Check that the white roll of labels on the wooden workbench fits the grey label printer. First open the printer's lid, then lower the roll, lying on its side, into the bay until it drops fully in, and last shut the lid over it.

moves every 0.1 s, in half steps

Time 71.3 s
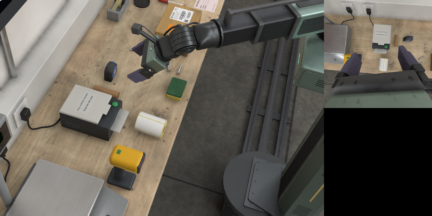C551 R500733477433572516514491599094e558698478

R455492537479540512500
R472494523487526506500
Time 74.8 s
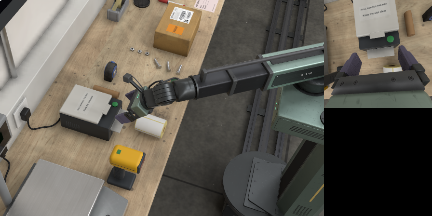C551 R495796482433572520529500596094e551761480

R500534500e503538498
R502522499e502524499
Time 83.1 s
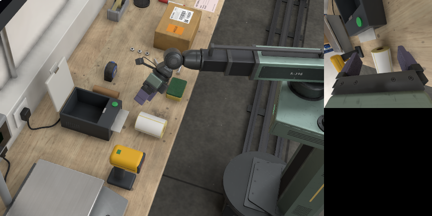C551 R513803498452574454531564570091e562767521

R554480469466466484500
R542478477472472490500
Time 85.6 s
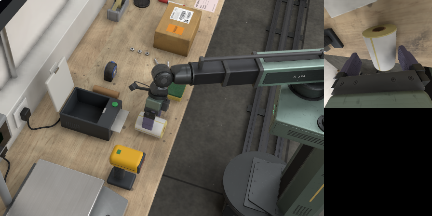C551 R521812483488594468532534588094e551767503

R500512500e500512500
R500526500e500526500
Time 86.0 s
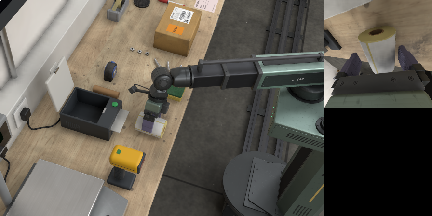C551 R521817483488594468532534588094e551772503

R500530500e500530500
hold
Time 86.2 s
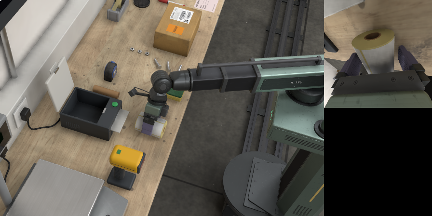C551 R521821483488594468532534588094e551775503

hold
R500498500500500500485
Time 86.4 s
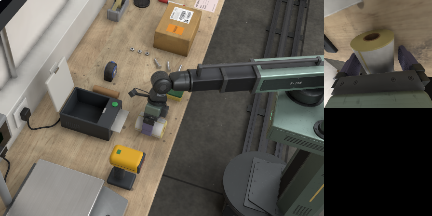C551 R521821483488594468532534588094e551775503

hold
R499500498
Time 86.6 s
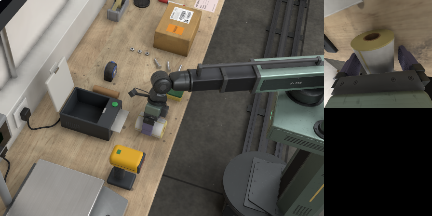C551 R521821483488594468532534588094e551775503

hold
R500500500500500500485
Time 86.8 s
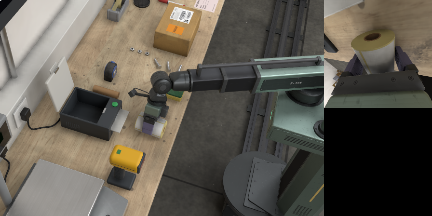C551 R520821482488594468532534588079e551775502

hold
hold
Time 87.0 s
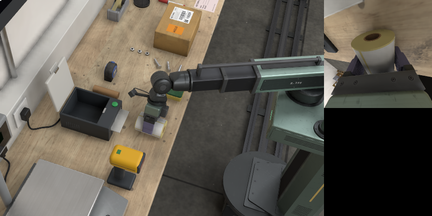C551 R521821482488594468532534588072e551775503

R500498500497500502500
R500494500491500504492
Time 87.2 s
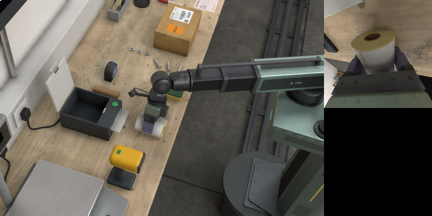C551 R520821482488593467532536588072e551775503

R500488500484500505500
R500482500477500508500
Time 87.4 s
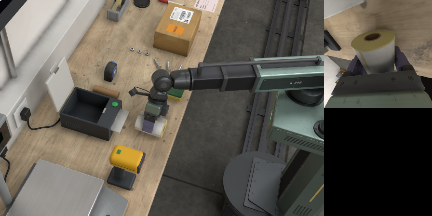C551 R520820482486591461531541586072e552775505

R502476499473500510500
R501472502472500511500
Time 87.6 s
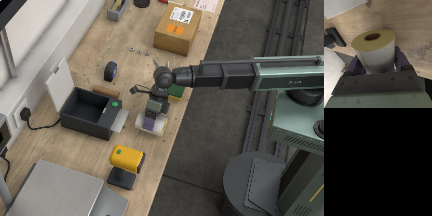C551 R520817482482586452529551581072e554775509

R500472500472500509500
R500470500475500509500
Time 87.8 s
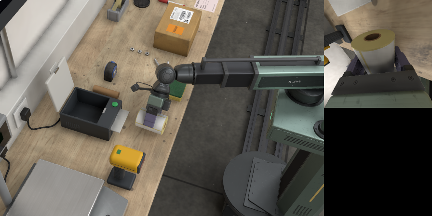C551 R520814482480580444527560575072e556775512

R500474500478500507500
R501478502483500507500
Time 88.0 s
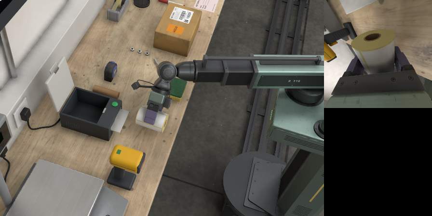C551 R521811482477574437525567570072e557775515

R500488500489500505500
R500494500
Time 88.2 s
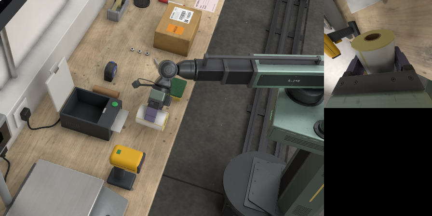C551 R520810482476571434524570567072e557775516

hold
hold
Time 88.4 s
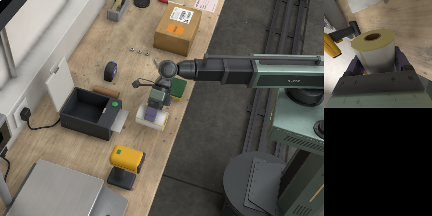C551 R520810482476571433524571566072e557775516

hold
R502494499
R500482500e500482500
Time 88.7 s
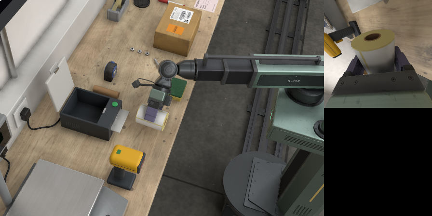C551 R520809482476571434524571567072e557775516

R501466502e501468502
R501452502e502458503
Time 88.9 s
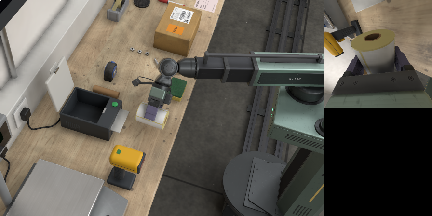C551 R520806482476571434524571567072e557771516

R500442500e503456505
R500442500e501456504
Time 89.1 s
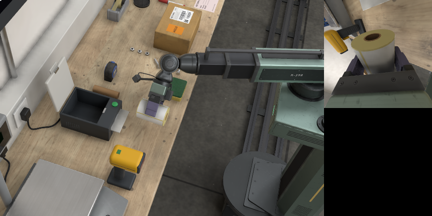C551 R520800482475570433524572566072e558766517

R500444500e502456503
R500448500e500456500
